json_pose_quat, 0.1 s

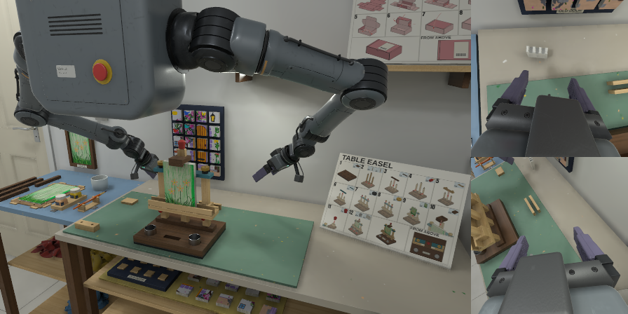R 487 -238 204, 28 68 -68, 93 -38 0, 94. L 530 259 110, 60 -14 -79, -25 -97 -2, 82. Base. Camera -596 -526 605, 90 34 -29, 35 -94 0
{"right": {"position": [0.487, -0.238, 0.204], "rotation": [0.224, -0.760, -0.511, -0.334], "gripper": 0.094}, "left": {"position": [0.530, 0.259, 0.110], "rotation": [0.033, 0.938, -0.123, 0.322], "gripper": 0.082}, "base": [0.000, 0.000, 0.000]}

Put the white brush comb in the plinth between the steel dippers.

{"left": {"position": [0.573, 0.274, 0.097], "rotation": [0.030, 0.929, -0.096, 0.355]}}
